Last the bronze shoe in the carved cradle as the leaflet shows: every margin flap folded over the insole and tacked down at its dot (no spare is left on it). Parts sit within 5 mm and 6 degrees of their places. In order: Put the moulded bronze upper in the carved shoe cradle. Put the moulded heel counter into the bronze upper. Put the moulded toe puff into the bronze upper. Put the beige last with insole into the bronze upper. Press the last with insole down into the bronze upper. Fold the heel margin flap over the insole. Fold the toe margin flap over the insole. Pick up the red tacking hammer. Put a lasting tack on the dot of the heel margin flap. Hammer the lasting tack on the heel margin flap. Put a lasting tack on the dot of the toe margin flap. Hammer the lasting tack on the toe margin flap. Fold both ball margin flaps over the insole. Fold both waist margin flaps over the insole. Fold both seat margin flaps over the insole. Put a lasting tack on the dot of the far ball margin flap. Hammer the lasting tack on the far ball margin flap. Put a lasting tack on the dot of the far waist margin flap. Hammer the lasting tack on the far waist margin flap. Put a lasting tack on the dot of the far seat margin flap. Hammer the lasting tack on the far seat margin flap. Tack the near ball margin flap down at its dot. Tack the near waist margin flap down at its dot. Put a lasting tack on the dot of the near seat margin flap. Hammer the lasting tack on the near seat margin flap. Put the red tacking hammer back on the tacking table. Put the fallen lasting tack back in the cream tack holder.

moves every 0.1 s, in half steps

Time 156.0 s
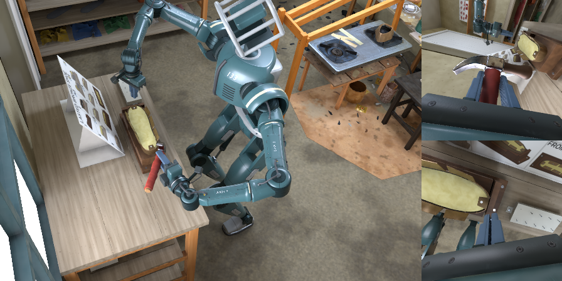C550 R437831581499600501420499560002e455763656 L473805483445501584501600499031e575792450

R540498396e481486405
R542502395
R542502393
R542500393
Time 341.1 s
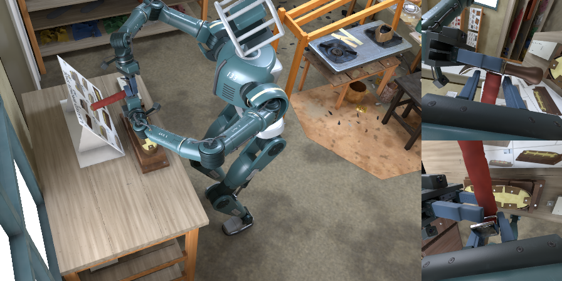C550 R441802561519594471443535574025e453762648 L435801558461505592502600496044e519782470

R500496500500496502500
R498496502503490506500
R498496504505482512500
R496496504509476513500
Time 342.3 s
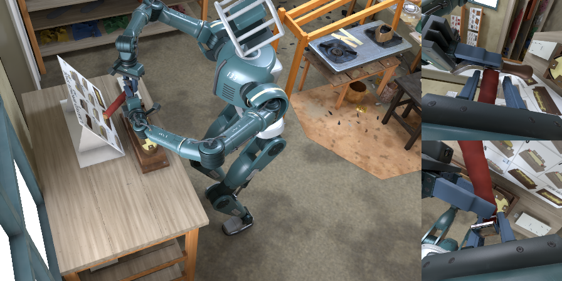C550 R438801563502600494409504542025e454757639 L435801558461505592502600496044e519782470

R498496500502492504500
R500498500500498502500
R500498500
hold
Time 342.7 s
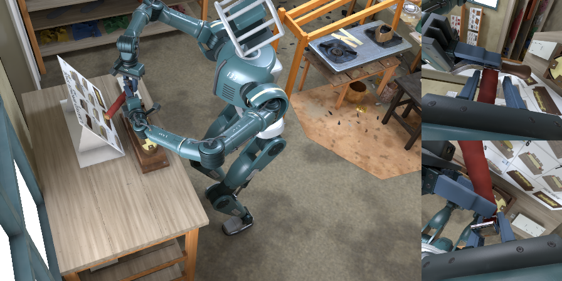C550 R438801564500600496408501539025e454756639 L435801558461505592502600496044e519782470

hold
R500500500 L500500500500500500492
R500502500 L502500500500500500460
R500502500 L502500500500500500460
L500500500498500500465
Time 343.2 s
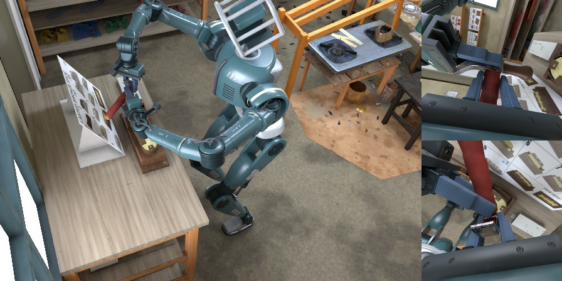C550 R438802564500600496408502539025e453757639 L435801558461504592502600496031e519782470

hold
hold
L500500500500500500500
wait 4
R502496500
hold
L500502500
L500502500
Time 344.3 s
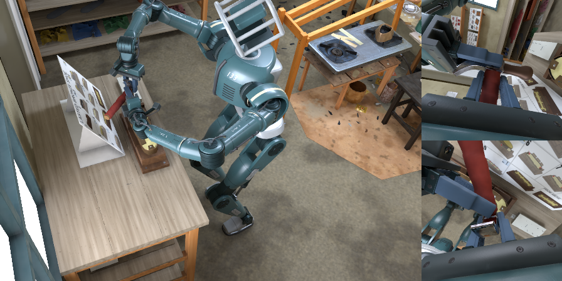C550 R438802564500600496408501539025e453757639 L435801558461504592502600496031e519782470

hold
R500498500500498500521
hold
R502498500500500500500
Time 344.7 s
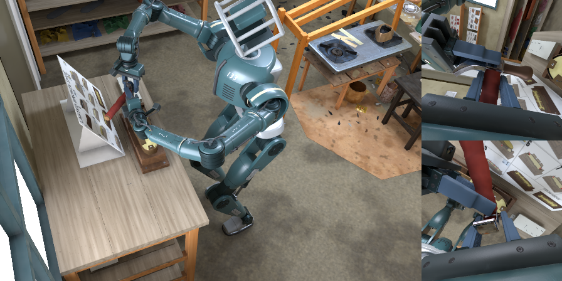C550 R438801564500600496408501538040e453757639 L435802558461505592502600495031e519782470

hold
R500500500
hold
hold
hold
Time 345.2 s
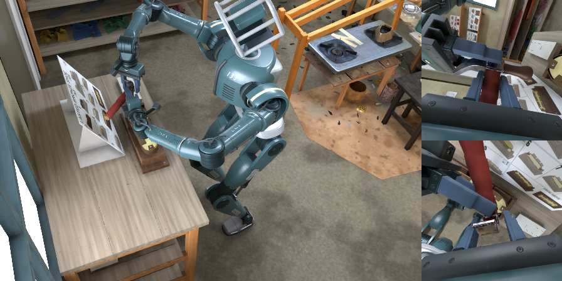C550 R438801564500600496408501539046e454756639 L435801558461505592502600495031e519782470

R500498500e502492500
R500484500
R502466502500500500474
R500444504
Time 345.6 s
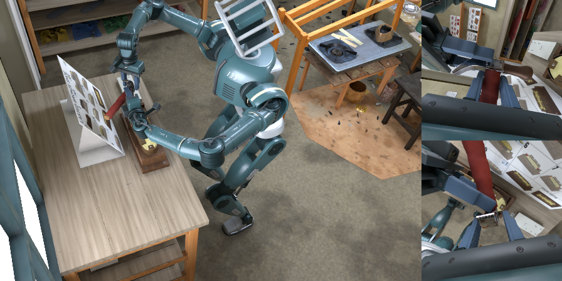C550 R438796564500600496408502539038e454754638 L435801558461505592502600495031e519782470

R499426506500502500500
R492430523502510500500
R482448546504518500500
R471476573504526500500
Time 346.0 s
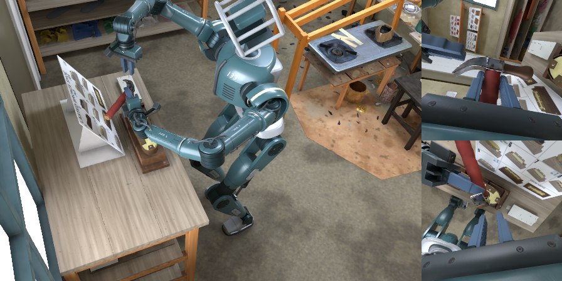C550 R436783571500600497412501547020e457749640 L435801558461505592502600495031e519782470

R466506588504532500500
R474542587504524500500
R488570578504510500500e507532572
R493586569
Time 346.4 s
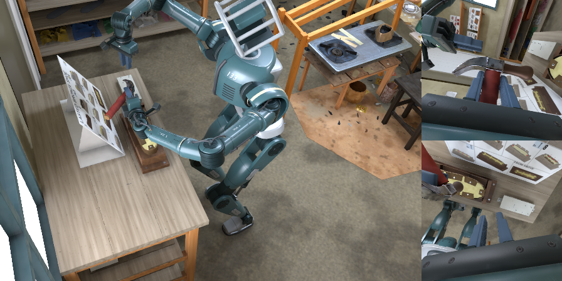C550 R431794590500600500420500559020e458754655 L435801558461505592502600495031e519782470

R497590567500500500500
R497594567
R497594567
R497594567
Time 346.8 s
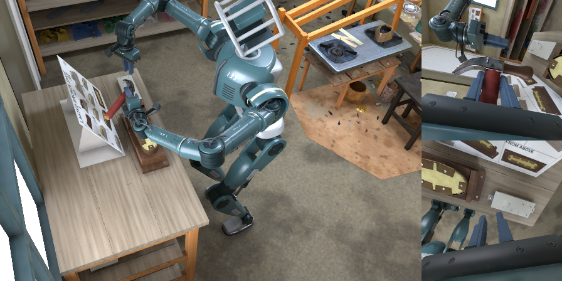C550 R430815604500600500420500560020e461765670 L435801558461505592502600495031e519782470

R497594567
R497594567e529536551
R497594567
R496590565
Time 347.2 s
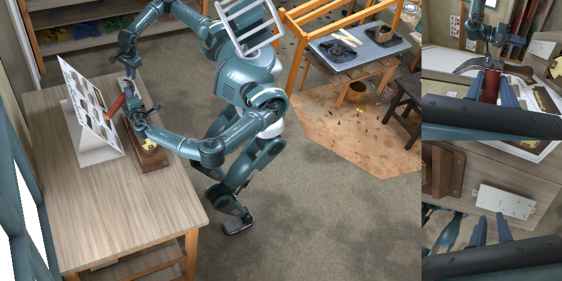C550 R429836619500600500420500560020e467774682 L435801558461505592502600495031e519782470

R496588563
R499568550
R499544534
R500522516
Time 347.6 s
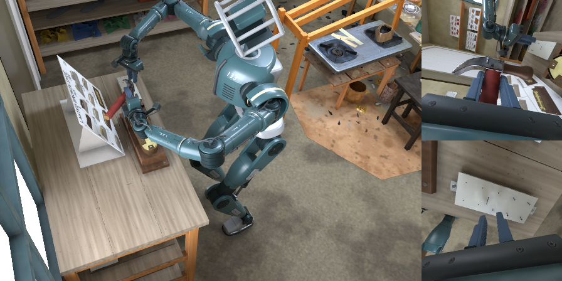C550 R428850629500600500420500559020e472780688 L435801558461505592502600495031e519782470

hold
hold
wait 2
L495468515508500517500
L491444527513498533500
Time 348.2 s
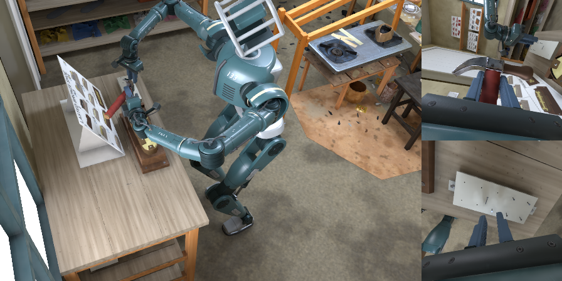C550 R428850629500600500420500560020e472780688 L434799559461501592497600497031e518783470

L492458521510498523500
L498510504501500506500
L499646490479500492500
L501732486466500485500
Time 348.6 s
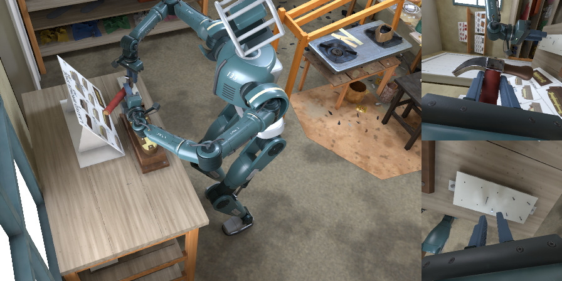C550 R428850629500600500420500560020e472780688 L433807561460501592489599494031e517790472

L502546498496500496500
L499314508525500510500
L498338500518500498500
L496480484502502482500
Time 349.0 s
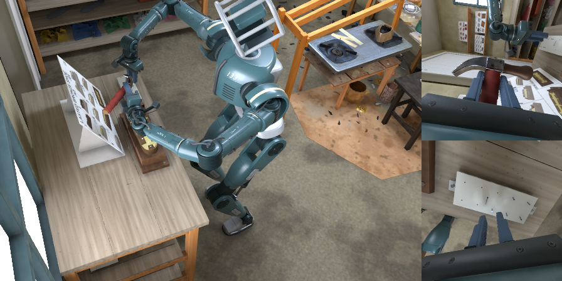C550 R429849629500600500420500560020e472780688 L433797561460498592491600498031e517785471

L492532481500502484500
L495514492499500494500
hold
L502498502
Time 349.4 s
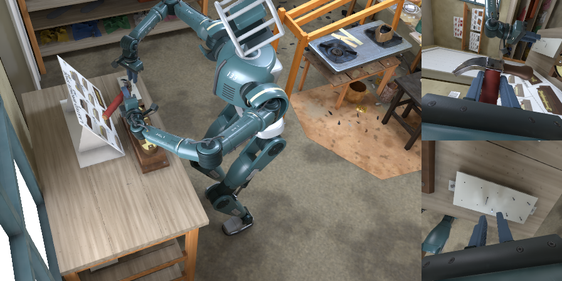C550 R428850629500600500420500560020e472780688 L432801558461502592498600497031e517784471

L502496502502500502500
L505480512503500512500
L510468521504498522500
L508476515504498516500
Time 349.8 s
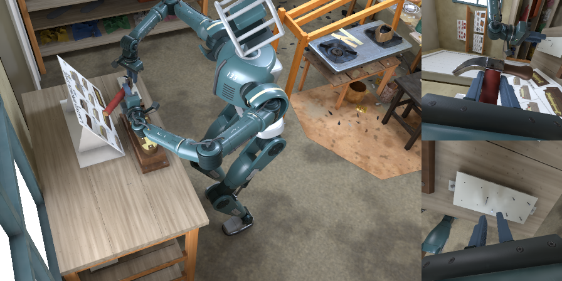C550 R428850629500600500420500560020e472780688 L433798561460497592490599499031e517786471

L502514504498500504500
L499646492479500492500
L501734486466500485500
L502544498496500496500
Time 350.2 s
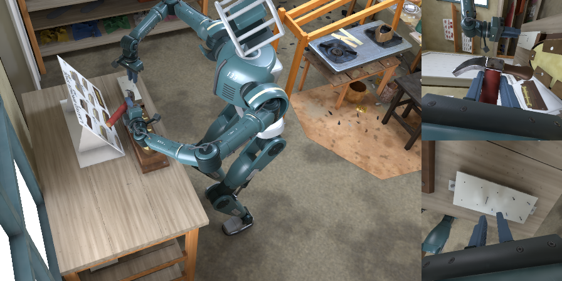C550 R428850629500600500420500560020e472780688 L434823560461509592493599487031e516794473

L499322508525500510500
L501324510523500512500
L506474501504500504500
L497658490479500492500
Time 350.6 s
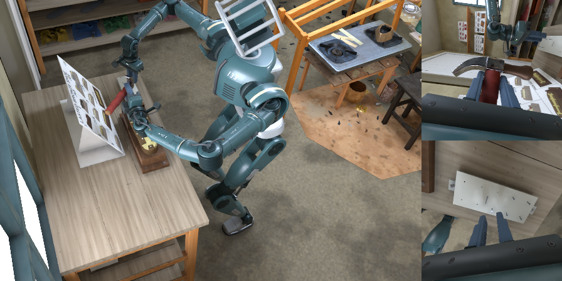C550 R428850629500600500420500560020e472780688 L434801561460497592488599498031e517789471

L495738486466500485500
L502542500496500496500
L507340505521498508500
L503326506525500510500
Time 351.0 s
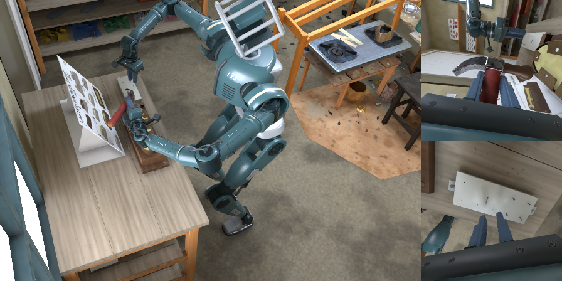C550 R428850629500600500420500560020e472780688 L433809561460499591490599497031e517792472

L504458500508502501500
L497644490483500488500
L495734486466500483500
L502544498496500498500
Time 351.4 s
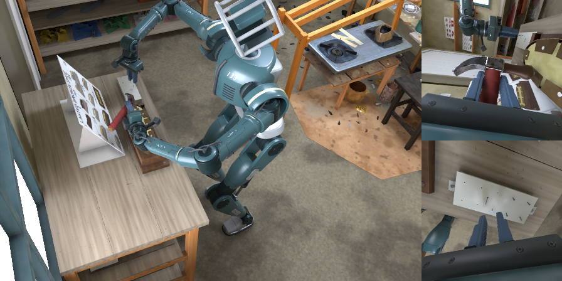C550 R428850629500600500420500560020e472780688 L433825559461505592494599492032e516797474

R500502500500500500496 L507344507521498508500
R498512502498500502500 L501328506527502507500
R500518504496502504500 L502452496512502499500
R500530502496502504500 L495644486485500487500
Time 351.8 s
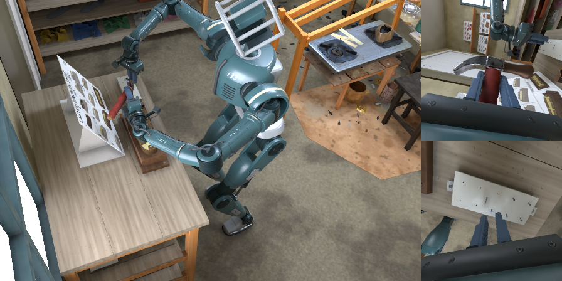C550 R428852629498600499420499560016e473781689 L434804560461492592492599505031e518793471

R500534500499500506500 L492734485468500485500
R500528500498500504500 L500544498496500498500
R500520500 L507344509517500506500
R498512502 L499324508508500501500
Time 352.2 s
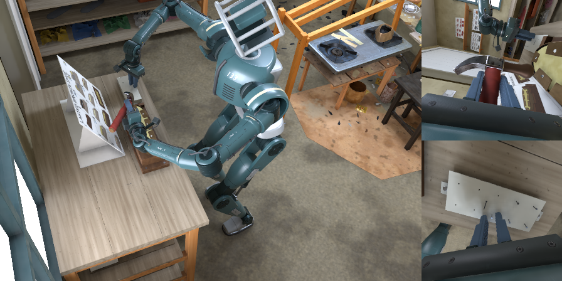C550 R428858629496600498420498560016e473783689 L433811559460493592494600505031e517796472

R500502502 L500420500485502489500
L497486494485500489500
L496496496494500497500
hold
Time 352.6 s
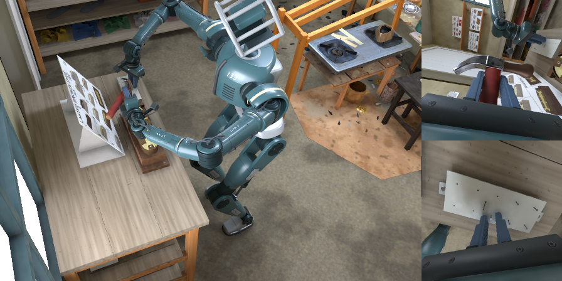C550 R428859629495600498420498560016e473783689 L432801559461503592499600496031e517783471

hold
L502498502502500500500
hold
L500498500502500504500
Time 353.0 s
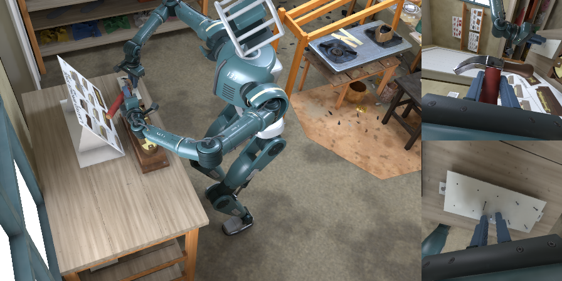C550 R428858629495600497420498560016e473783689 L433801559461503592499600497031e517783471

L503496506506498518500
L507494509509498529500
L505496508506500521500
L502522500499500506500
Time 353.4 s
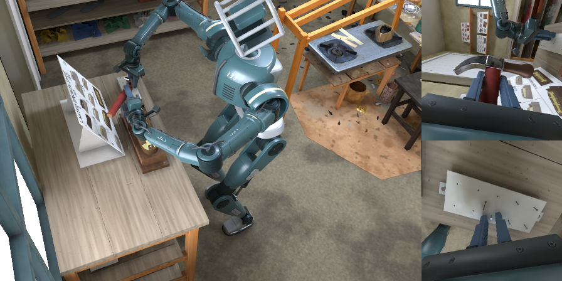C550 R428858629495600498420498560016e473783689 L433801560461493592485599501031e518791471

L501648494479500492500
L503734486466500483500
L502544498496500496500
L499336508521498508500
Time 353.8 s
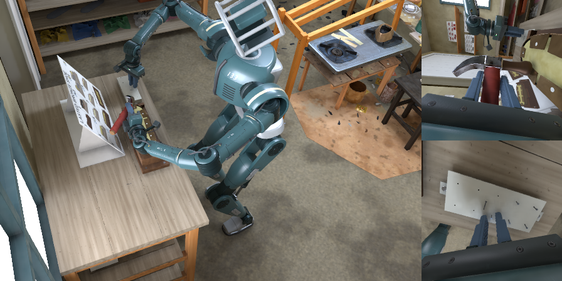C550 R428858629495600497420498560016e473783689 L434823559461503592489599492031e517799473

L495328507525500508500
L500464496512502499500
L498650484487500487500
L500736482468500483500
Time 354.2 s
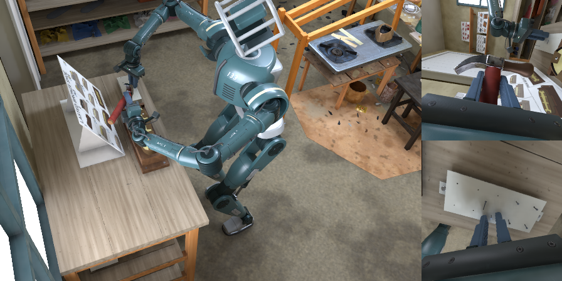C550 R428858629495600497420498560016e473783689 L433816558460497592490599499031e517797473

L502542498496500496500
L501344510519498506500
L495328513521500508500
L502452502504502502500
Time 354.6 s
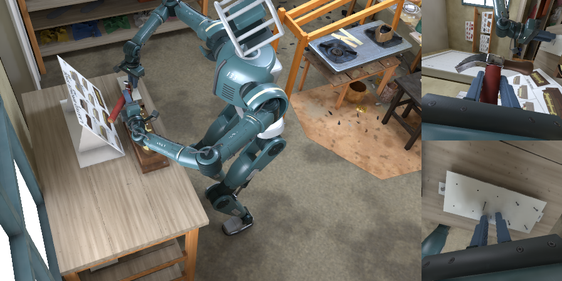C550 R428859630495600497420498560016e473783689 L433803559461488591488599507031e518795472

L501642488479500488500
L500734482466500483500
L502542496496500498500
L503348514519500508500
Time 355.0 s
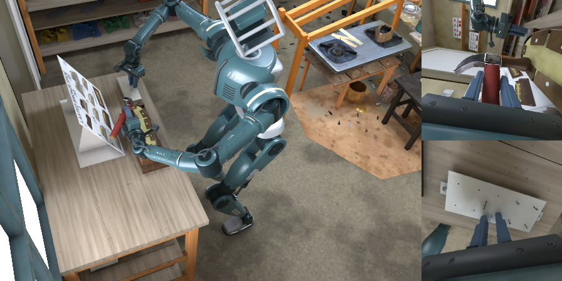C550 R428858629495600498420498560016e473783689 L433825556460498592493600499031e518802474

R498504500500500500500 L498328518521502510500
L503448506502502502500
L501638488477500490500
R500500500 L502732482464500485500
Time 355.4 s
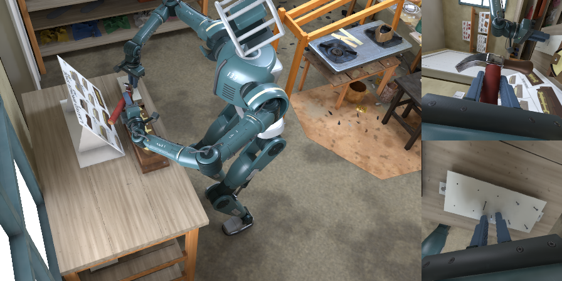C550 R428858629495600498420498560016e473783689 L433817558461497592492600500030e517798473

L502544498496500498500
L504348516519500506500
L498326518519500510500
L504448504500500504500
